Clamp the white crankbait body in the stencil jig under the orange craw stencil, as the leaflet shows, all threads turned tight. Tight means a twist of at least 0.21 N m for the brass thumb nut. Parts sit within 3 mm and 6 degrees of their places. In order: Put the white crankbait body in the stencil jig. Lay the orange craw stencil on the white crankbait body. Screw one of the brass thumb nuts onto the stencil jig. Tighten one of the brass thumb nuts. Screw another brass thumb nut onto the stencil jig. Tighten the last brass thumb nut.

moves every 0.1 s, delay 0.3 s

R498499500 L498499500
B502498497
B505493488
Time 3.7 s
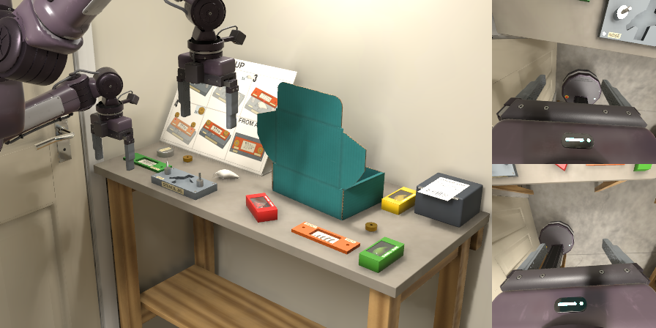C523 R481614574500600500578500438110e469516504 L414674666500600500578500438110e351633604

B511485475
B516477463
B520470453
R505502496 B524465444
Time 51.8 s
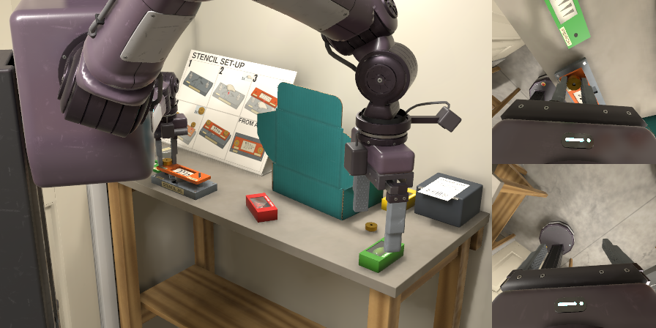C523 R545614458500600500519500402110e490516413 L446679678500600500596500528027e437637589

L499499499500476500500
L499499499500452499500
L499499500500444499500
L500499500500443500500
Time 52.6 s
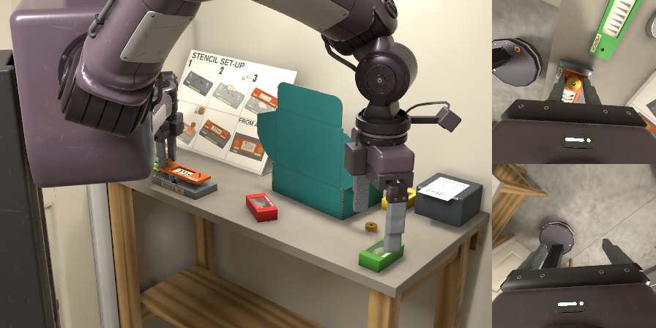C523 R545614458500600500519500402110e490516413 L446679678500600500536500593036e434637590

L499500499500443500500
L499500500500443500500
L499499500500444500500
L499499499500444500500
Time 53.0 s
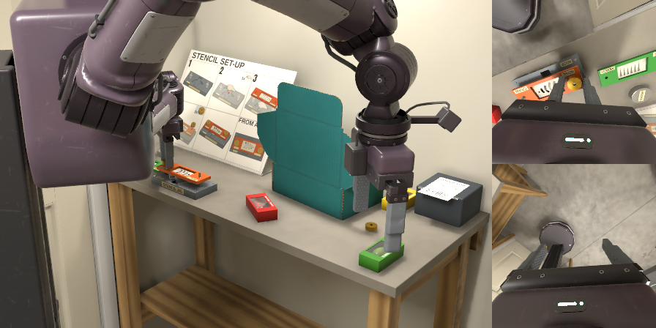C523 R545614458500600500519500402110e490516413 L446679678500600500452500588036e432636592

L499499499500444500500
L499499499500447500485
L499499499500463500500
L499499499500482500500
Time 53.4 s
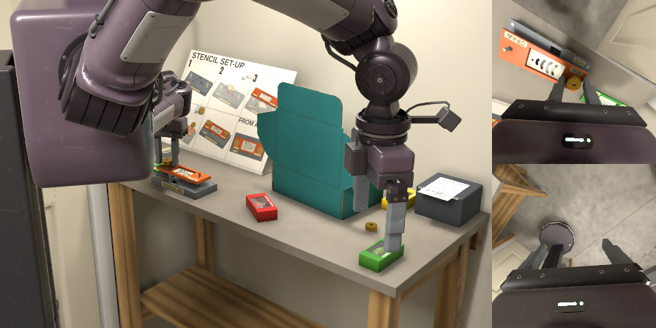C523 R545614458500600500519500402110e490516413 L446679678500600500402500520036e429634597

L499499499500497500500
L500499499500510500500
L500499499500531500500
L499499499500548500500
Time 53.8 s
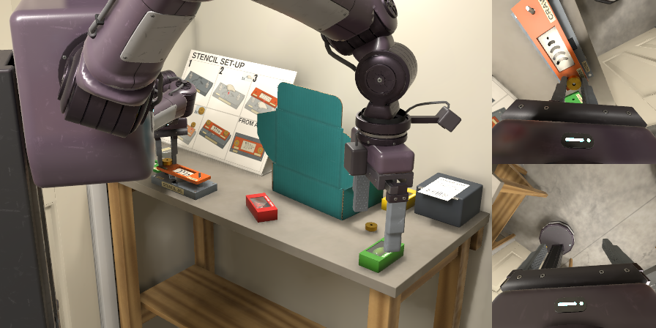C523 R545614458500600500519500402110e490516413 L446679678500600500404500474027e427632601

L499499499500555500490
L499499499500557500500
L499499499500557500500
L499499499500556500500
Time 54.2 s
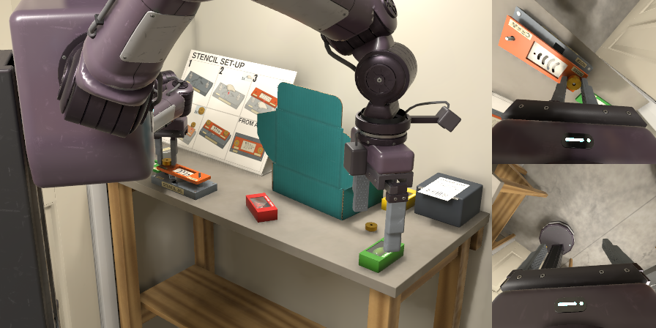C523 R544614458500600500519500402110e490516413 L446679678500600500404500526027e429634598

L499499499500556500500
L499499499500556500500
L499499499500556500500
L499499499500556500500
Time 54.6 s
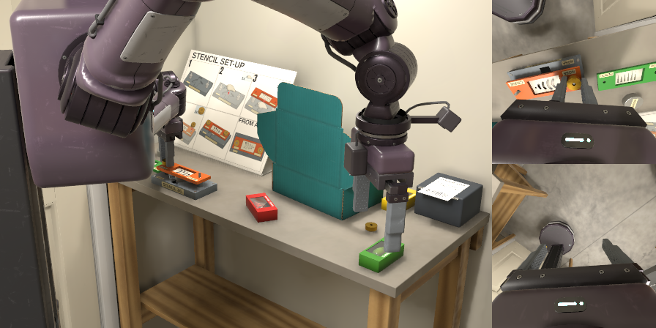C523 R545614458500600500519500402110e490516413 L446679678500600500458500591027e431636593

L499499499500556500500
L499499499500556500500
L499499499500556500500
L499499499500552500510
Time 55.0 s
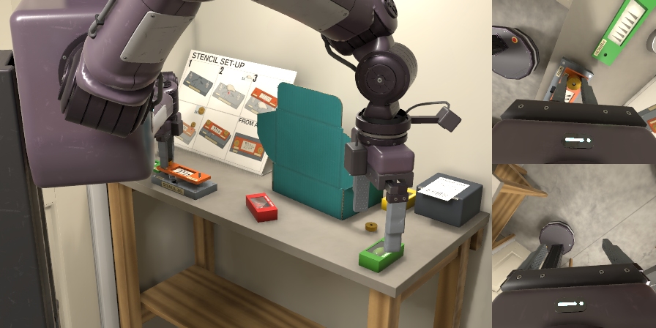C523 R545614458500600500519500402110e490516413 L446679678500600500542500591027e434637590

L499499499500533500509
L499499499500513500500
hold
hold
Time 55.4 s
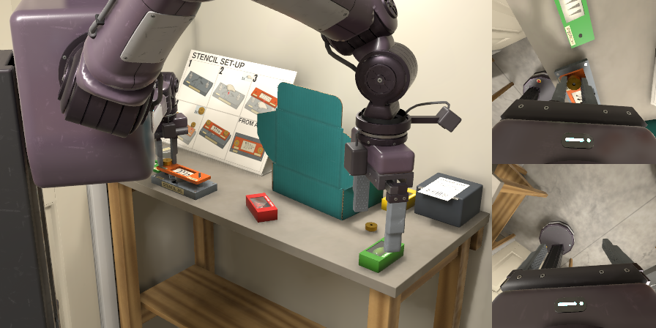C523 R545614458500600500519500402110e490516413 L446679678500600500594500533027e437637589

hold
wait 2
L500500500500476500500
L500499499500451500500
L499499499500443500500
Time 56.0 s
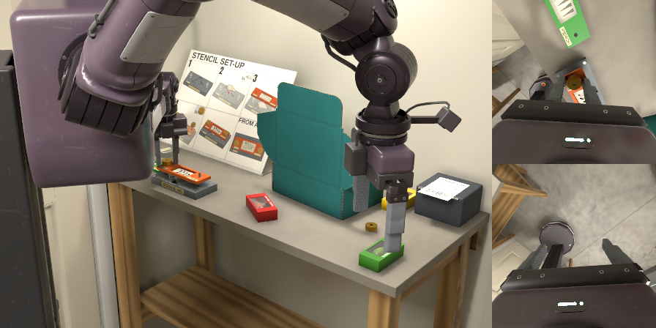C523 R545614458500600500519500402110e490516413 L446679678500600500596500528036e437637589

L499499500500444499500
L499499499500444499500
L499499499500444500500e496499504
L499499499500443500500
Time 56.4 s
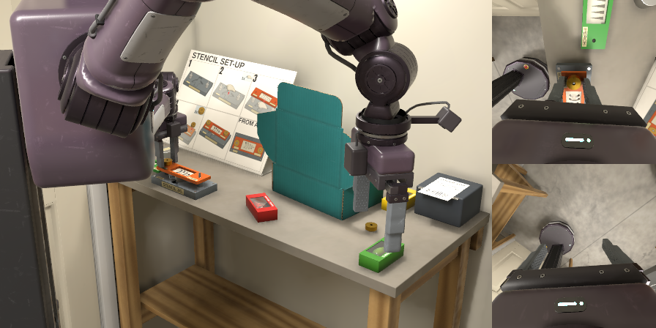C523 R545614458500600500519500402110e490516413 L447679678500600500564500577036e435637590

L499499499500443500500
L499499499500444500500
L499500500500444500500
L499499500500443500500
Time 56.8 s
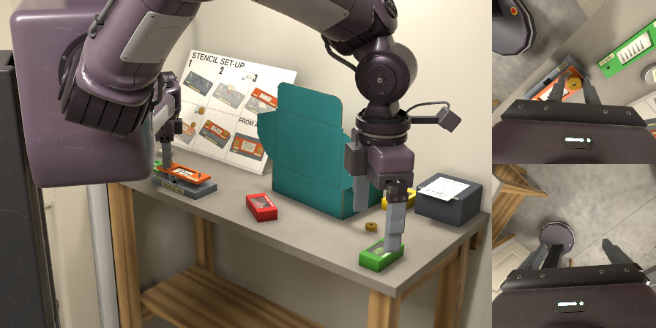C523 R545614458500600500519500402110e490516413 L446679678500600500483500599036e433636591

L499499499500444500500
L499499499500444500500
L499499499500447500485
L499499499500463500500
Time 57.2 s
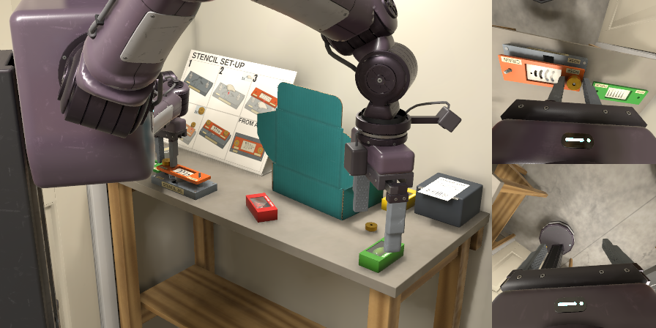C523 R545614458500600500519500402110e490516413 L446679678500600500413500550036e430635596

L499499500500482500500
L500500499499497500500
L500500499500510500500
L499500499500531500500
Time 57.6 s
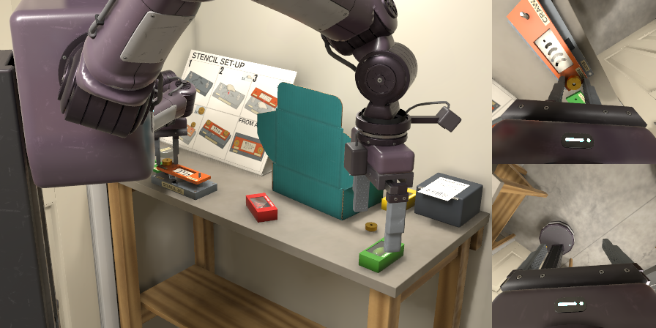C523 R545614458500600500519500402110e490516413 L446679678500600501402500478029e427633601

L499500499500549500500
L499500499500555500490
L499500499500556500500
L500500499500557500500
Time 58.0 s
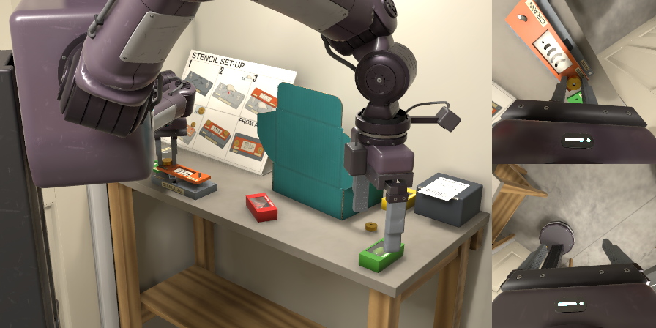C523 R544614458500600500519500402110e490516413 L446679678500600500400500495027e428633600

L500500499500557500500
L499500499500556500500
L499500499500556500500
L499500499500556500500
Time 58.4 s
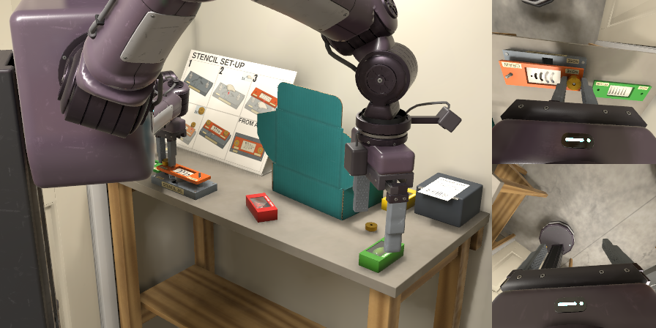C523 R545614458500600500519500402110e490516413 L446679678500600500432500573027e430635595

L500500499500556500500
L500500499500556500500
L499500499500556500500
L499500499500556500500
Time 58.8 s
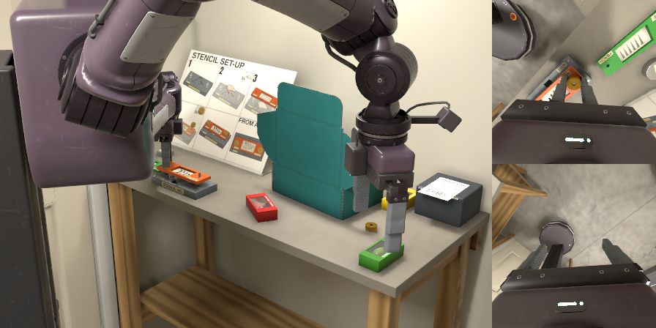C523 R545614458500600500519500402110e490516413 L446679678500600500511500599027e433637591

L499500499500552500510
L499500499500533500508
L500500499500513500500
hold
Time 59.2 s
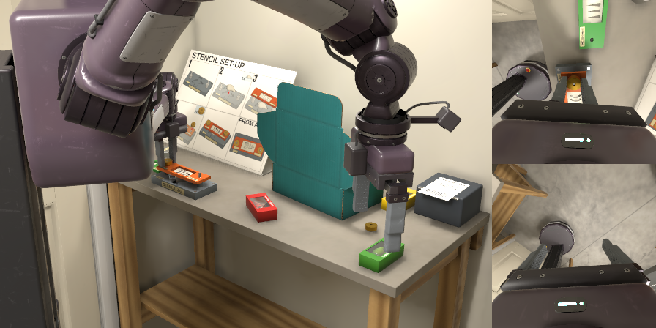C523 R545614458500600500519500402110e490516413 L446679678500600501583500556027e436637589

hold
hold
hold
hold
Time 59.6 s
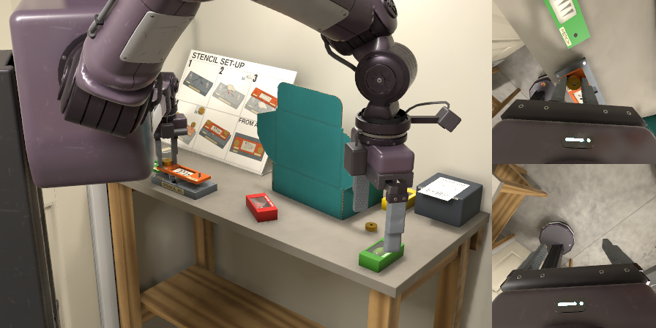C523 R544614458500600500519500402110e490516413 L446680678500600500596500528035e437637589

hold
L498499500500477500500
L498499500500453500500
L499499499500445500500
L500499499500445499500
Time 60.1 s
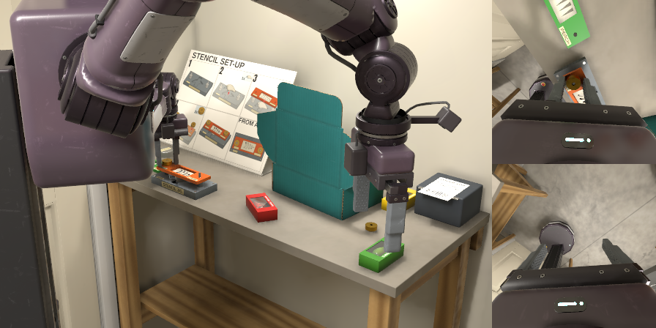C523 R545614458500600500519500402110e490516413 L447680678500600500595500533035e437637589

L499499499500445499500e497499503
L499499499500446500500
L499499499500446500500
L499499500500445500500
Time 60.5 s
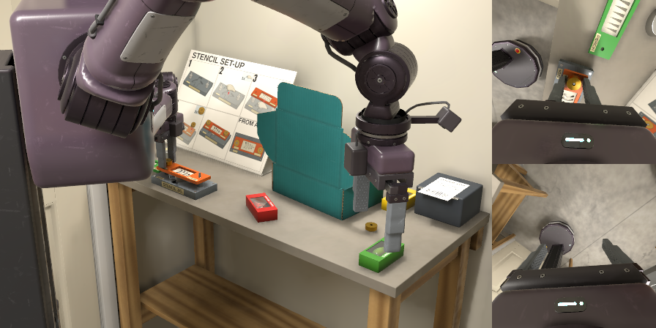C523 R545614458500600500519500402110e490516413 L446680678500600500539500592035e434637590

L499499500500445500500
L499499499500446500500
L499499499500446500500
L499499499500449500485
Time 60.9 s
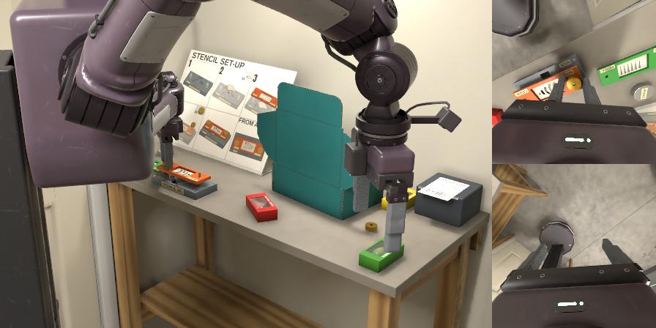C523 R545614458500600500519500402110e490516413 L446680678500600500457500590035e432636592

L499499499500464500500
L499499499500482500500
L499499499500497500500
L499499499500510500500
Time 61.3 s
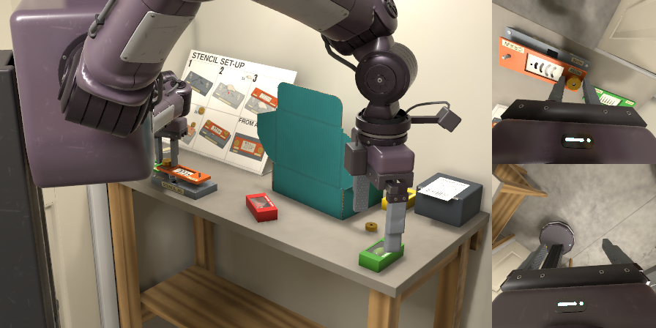C523 R545614458500600500519500402110e490516413 L446680678500600500406500534035e429634597

L499499499500530500500
L499499499500547500500
L499499499500554500500
L499499499500554500490
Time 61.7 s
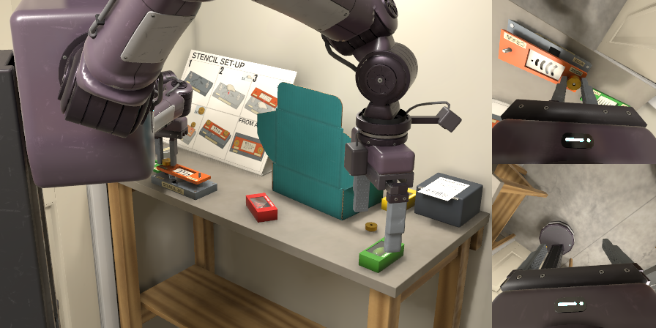C523 R545614458500600500519500402110e490516413 L446679678500600500407500537027e429634597

L499499499500554500500
L499499499500554500500
L499499499500554500500
L499499499500554500500
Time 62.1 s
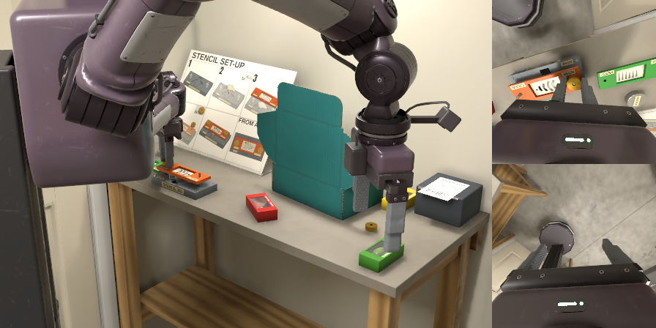C523 R545614458500600500519500402110e490516413 L446680678500600500463500593027e431636593

L499499499500555500500
L499499499500554500500
L499499499500554500500
L499499499500551500510
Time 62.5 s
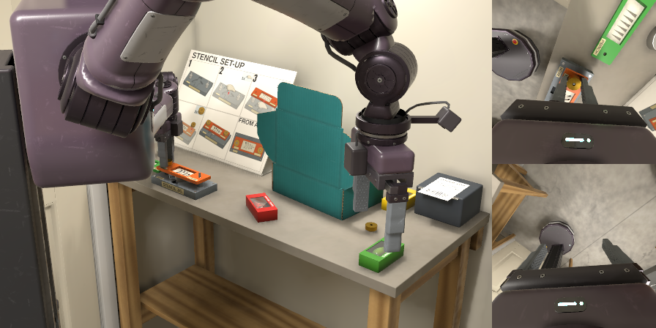C523 R545614458500600500519500402110e490516413 L446680678500600500545500589027e434637590

L499499499500532500508
L499499499500512500500
hold
hold
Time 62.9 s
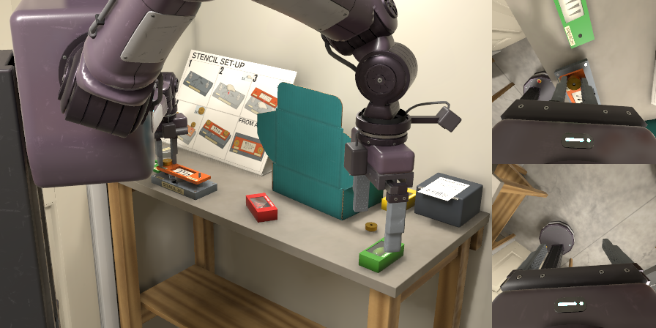C523 R545614458500600500519500402110e490516413 L446680678500600500594500533027e437637589

hold
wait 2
L499500499500476500500
L499500499500452500500
L499499499500444500500
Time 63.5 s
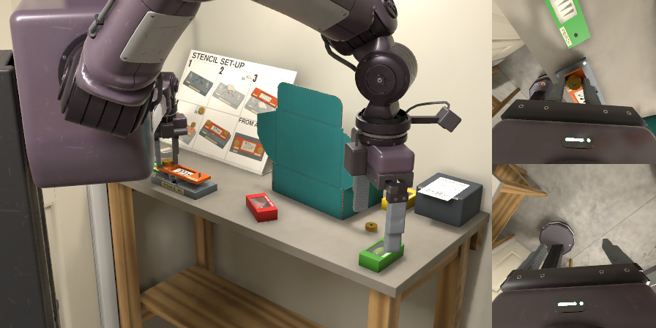C523 R545614458500600500519500402110e490516413 L446680678500600500596500528035e437637589

L499499499500443500500e497499502
L499499500500443500500
L500499499500444500500
L500499499500444500500
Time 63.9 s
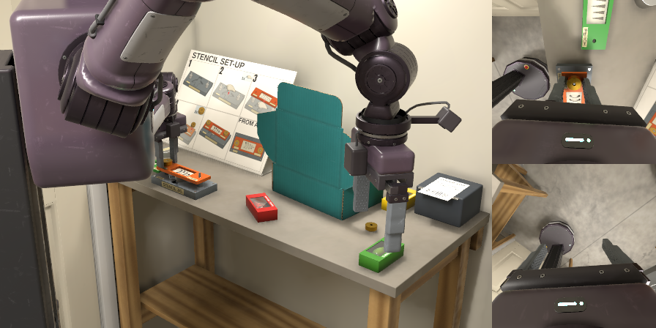C523 R545614458500600500519500402110e490516413 L446680678500600500565500576035e435637590

L499500499500443500500
L499499500500443500500
L499499499500444500500
L499499499501444500500
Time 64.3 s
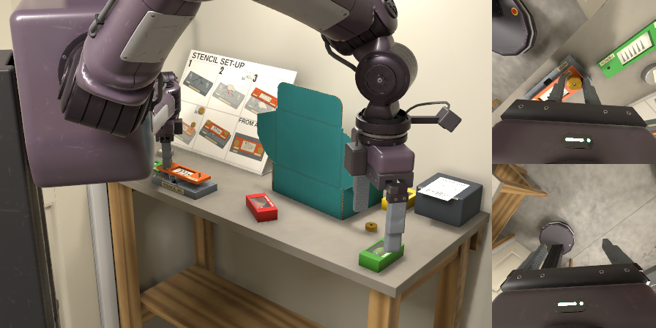C523 R545614458500600500519500402110e490516413 L446680678500600500483500599035e433636592

L499499499500444500500
L499499499500444500500
L499500499500447500465
L499499499500463500500
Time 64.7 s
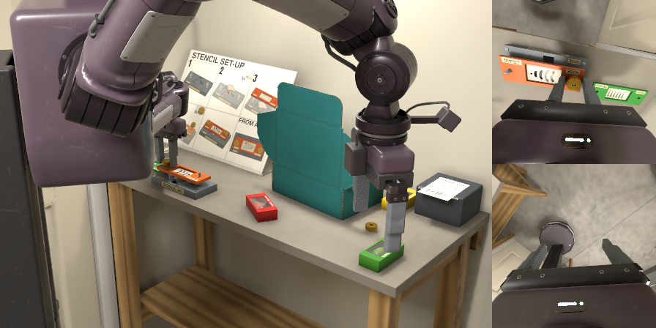C523 R545614458500600500519500402110e490516413 L446680678500600500413500550035e430635595

L499498500500482500500
L499499499500497500500
L499499499500510500500
L499499499500527500500
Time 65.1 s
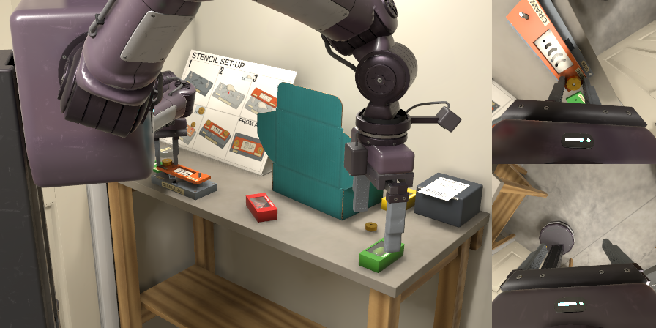C523 R545614458500600500519500402110e490516413 L446680678500600501402500478035e428633600

L499499499500541500500
L499499499500546500500
L499499499500547500500
L499499499500547500500
